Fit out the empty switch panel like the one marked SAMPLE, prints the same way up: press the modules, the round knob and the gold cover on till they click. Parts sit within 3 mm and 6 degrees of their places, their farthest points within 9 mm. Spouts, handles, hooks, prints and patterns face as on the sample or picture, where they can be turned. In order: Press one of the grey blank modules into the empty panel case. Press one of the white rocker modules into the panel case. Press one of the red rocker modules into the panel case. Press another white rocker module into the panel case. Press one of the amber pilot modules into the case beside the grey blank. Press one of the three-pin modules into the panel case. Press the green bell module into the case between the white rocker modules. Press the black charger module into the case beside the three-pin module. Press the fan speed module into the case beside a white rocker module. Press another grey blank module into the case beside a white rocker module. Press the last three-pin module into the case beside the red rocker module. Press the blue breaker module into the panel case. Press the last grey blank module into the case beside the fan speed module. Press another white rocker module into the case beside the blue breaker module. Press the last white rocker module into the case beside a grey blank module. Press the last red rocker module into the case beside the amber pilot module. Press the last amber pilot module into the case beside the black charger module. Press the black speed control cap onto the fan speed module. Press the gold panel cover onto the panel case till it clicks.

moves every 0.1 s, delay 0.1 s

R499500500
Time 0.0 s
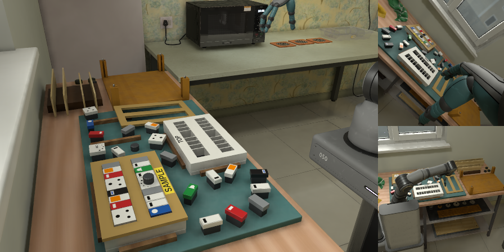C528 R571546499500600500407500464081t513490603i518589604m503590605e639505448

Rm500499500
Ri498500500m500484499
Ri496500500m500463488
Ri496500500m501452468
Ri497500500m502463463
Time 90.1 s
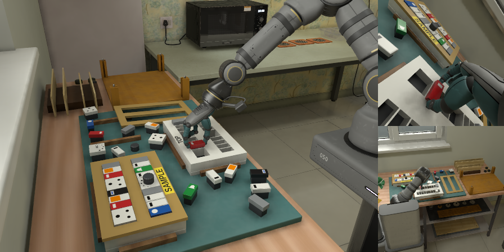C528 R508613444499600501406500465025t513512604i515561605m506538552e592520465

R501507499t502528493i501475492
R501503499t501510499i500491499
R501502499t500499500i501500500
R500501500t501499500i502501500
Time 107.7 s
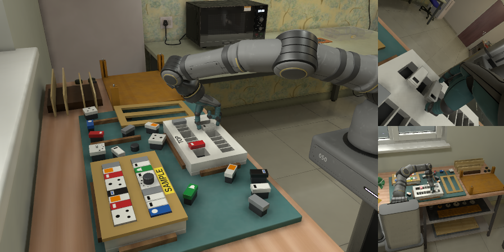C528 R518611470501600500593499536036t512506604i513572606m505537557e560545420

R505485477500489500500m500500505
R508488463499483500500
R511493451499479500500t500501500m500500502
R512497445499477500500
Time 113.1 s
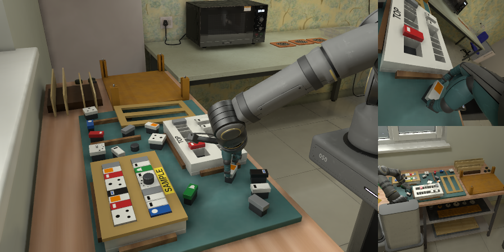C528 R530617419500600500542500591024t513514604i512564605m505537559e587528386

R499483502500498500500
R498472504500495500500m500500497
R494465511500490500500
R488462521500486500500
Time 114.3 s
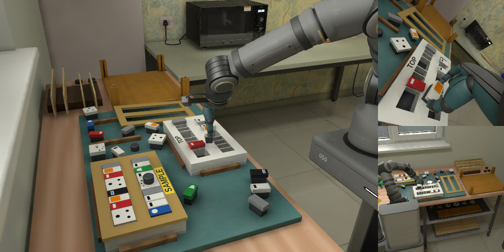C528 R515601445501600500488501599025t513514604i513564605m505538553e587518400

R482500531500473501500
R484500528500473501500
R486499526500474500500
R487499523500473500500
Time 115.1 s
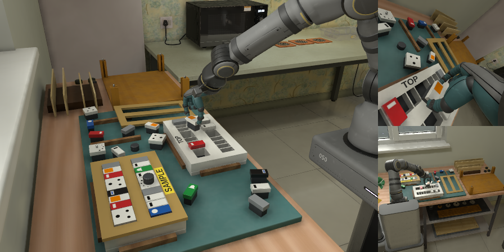C528 R505602460500600500434500575025t513514604i513564605m505538553e585512416

R491500517500474500500
R492499515500474500500
R492500514500473500500
R492499513500473501500
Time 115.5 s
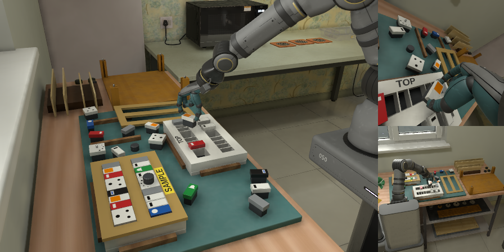C528 R503602465501600500415501553025t513514604i513564605m505538553e586510430

R493500513500473501500
R493500513499473501500
R494500512499473500500
R494500511499473500500
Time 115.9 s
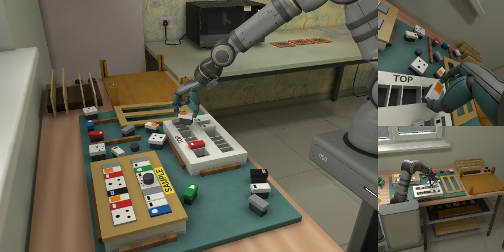C528 R500602469501600500403501526025t513514604i513564605m505538553e588512446

R494500510500473501500
R494500510500473501500
R495501509500473501500
R495501509500473500500
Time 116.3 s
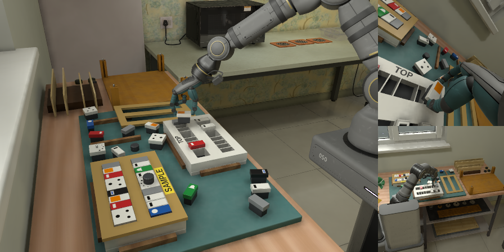C528 R499602472500600500400500496025t513514604i513564605m505538553e591517460

R496502508500475500500
R496503506500478500500
R498504504499482500500
R498503502499488500500
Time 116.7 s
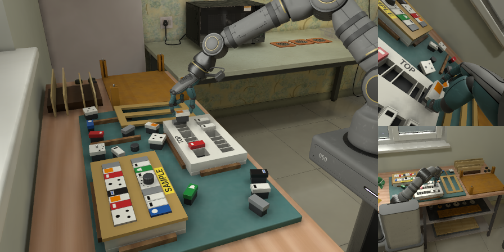C528 R497603474500600500404500471025t513514604i513564605m505538553e591524469

R499502501
R500501500500497500500
R500501499
hold
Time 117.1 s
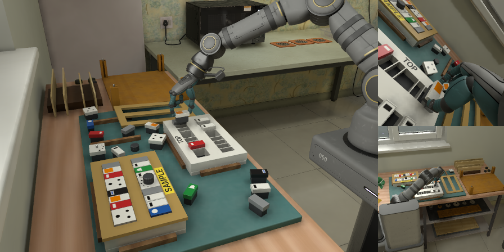C528 R497604475500600499406500465025t513514604i513564605m505538553e591526471

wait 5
R500500499
hold
hold
hold
R498501500500501500500
R497503500
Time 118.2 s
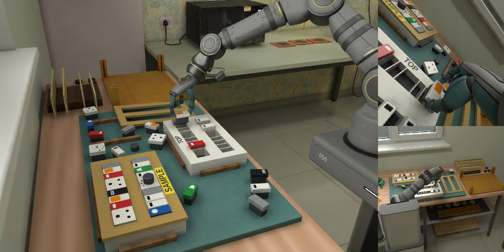C528 R497604475500600499406500465025t513514604i513564605m505538553e591526471

R497505500
R498507499
R499509499
R500511499
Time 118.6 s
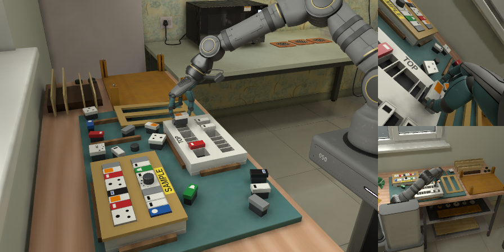C528 R497606475500600499406500466025t513514604i513564605m505538553e590527471

R500510500
R500509500
hold
hold
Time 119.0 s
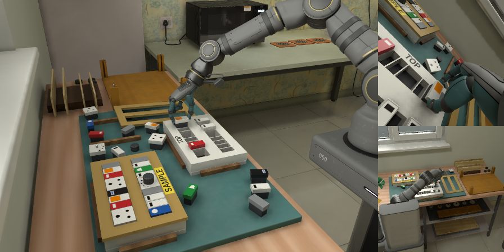C528 R497609475500600499406500466025t513514604i513564605m505538553e589529472

hold
R500502500t501519496i502481496
R500504500t502530491i503471491
R500507500t503535488i504467488
R500509499t503536487i505466487
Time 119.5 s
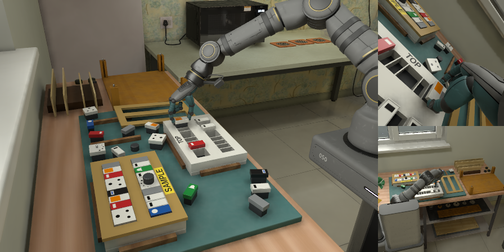C528 R497610475500600499406500466024t512514604i512563605m505538553e589529472

R500512499
R500514499t503535488
R499515499
R500514499
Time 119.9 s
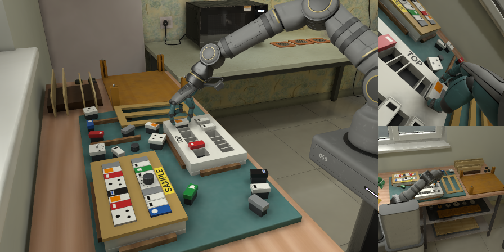C528 R497612475500600500406500466023t512515604i515564605m505538553e589530473

R499514499
R499514499
hold
hold
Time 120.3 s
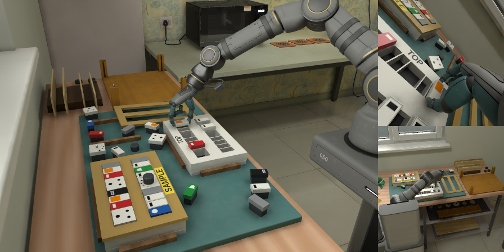C528 R497612475500600500406499467023t512515604i515563605m505538553e588530473

R500508499
R500502499
R500500499
hold
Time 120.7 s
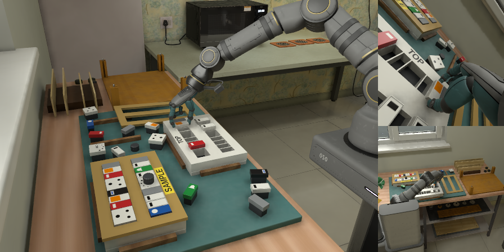C528 R497613475500600500406500466023t512515604i515563605m505538553e588530473

R500500499
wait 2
Rt501519496i500482496
Rt500499500i500499500
R500500499i500501500
Rt500499500i501501500
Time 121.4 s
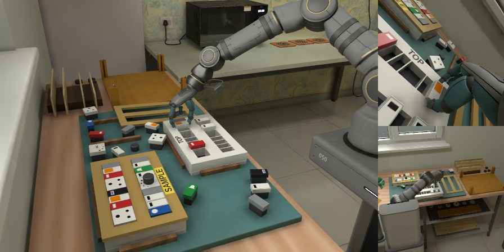C528 R497613475500600499406500466026t512512604i515565605m505538553e588530473

Rt501499500i501501500
Rt501498500i501502500
Rt501492500i500508500m500499503
Rt500494500i498507500m500499506
Rt500497500i498504500m500499506
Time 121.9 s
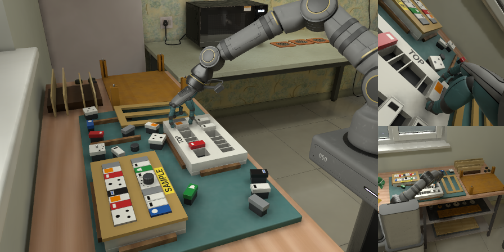C528 R497613475500600499406500466035t513507604i515572606m505537556e588530473

Ri498499500m500500505
Rm500500504
R499499500
hold
hold
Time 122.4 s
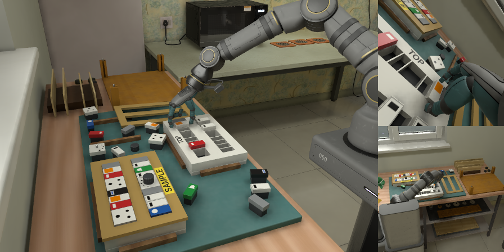C528 R497613475500600499406500466035t513507604i513571606m505536562e588530473

R500497499
R500493499
R500485498
R498477496500499500500
R495472488500498500500
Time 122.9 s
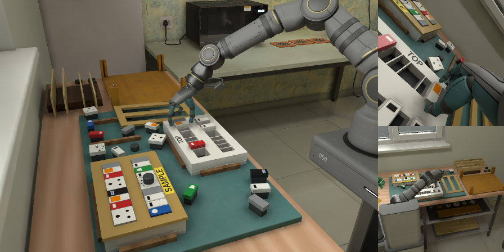C528 R497610474500600499406500466035t513507604i513571606m505536562e589528472

R490471475500497500500
R484477459500496500500
R479485446500495500500
R475492438500495500500
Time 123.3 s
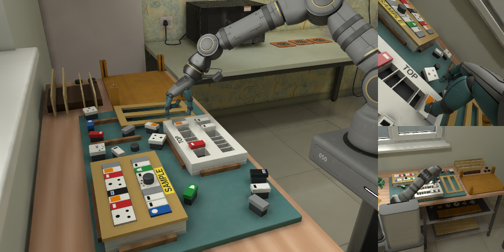C528 R494602466500600499407500463035t513507604i513571606m505536562e587524466

R474497434500495500500
R473499432500495500500
R473499432500495500500
R473499432500495500500
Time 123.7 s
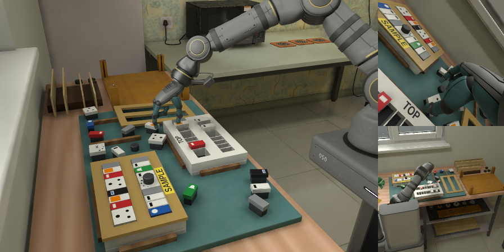C528 R486601445501600500409500458035t513507604i513571606m505536562e579525458

R473499432500495500500
R473500432500495501500
R474500433500495501500
R476502439500495501500
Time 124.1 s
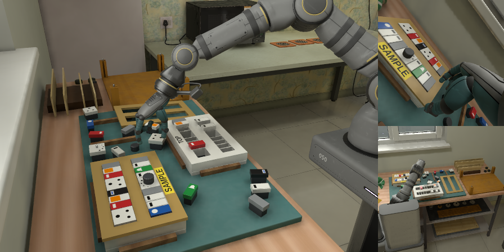C528 R476601421501600500412500452035t513507604i513571606m505536562e571528447

R480504448
R486505463500497500500
R492505478
R496503490
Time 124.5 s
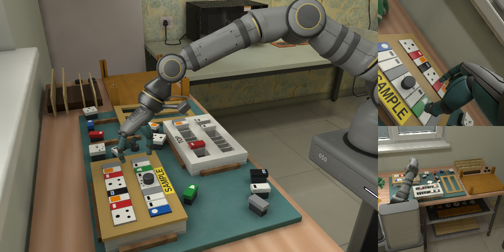C528 R471602407501600500414500449035t513507604i513571606m505536562e565533439

hold
hold
hold
hold
hold
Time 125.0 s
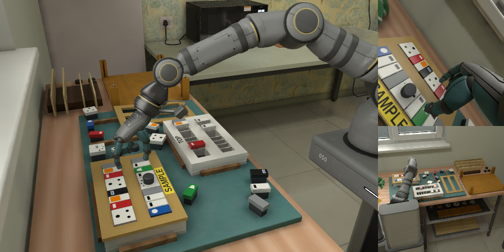C528 R471602406501600500414500448035t513507604i513571606m505536562e565534438

hold
R501500501
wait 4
B500498500
B501492500
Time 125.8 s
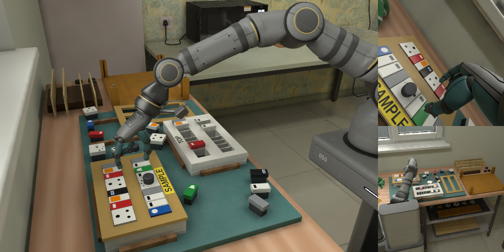C528 R471602406501600500414500448035t513507604i513571606m505536562e565534439

B503483500
B504472499
B505463499
B506454499
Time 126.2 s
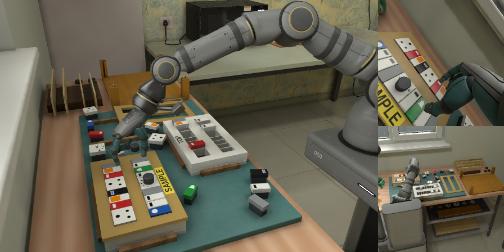C528 R467602413500600500414500449035t513507604i513571606m505536562e560534447

B507447499
B508440498
R499500501 B509435498
B510431498
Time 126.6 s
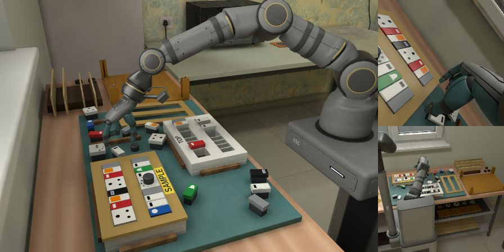C528 R456602433500600500414500449035t513507604i513571606m505536562e549534468

B510428498
B510426498
B510425499
B510426499
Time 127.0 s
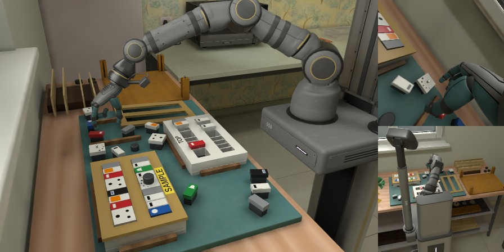C528 R440602463501600500414500449035t513507604i513571606m505536562e535534494

B509428498
B509431498
B509436498
B508442499
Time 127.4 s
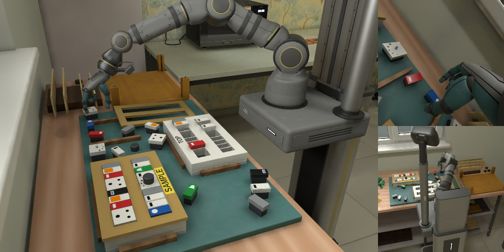C528 R428602486501600500414500450035t513507604i513571606m505536562e521534520

B507450499
B506458499
B505466499
B503475499
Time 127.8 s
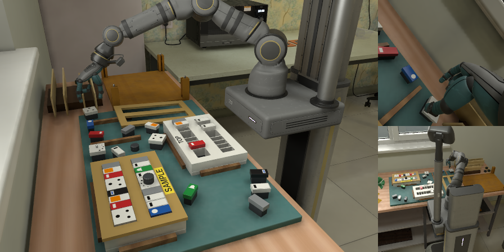C528 R419603504501600499413500450035t513507604i513571606m505536562e513534536

B502485500
hold
hold
hold
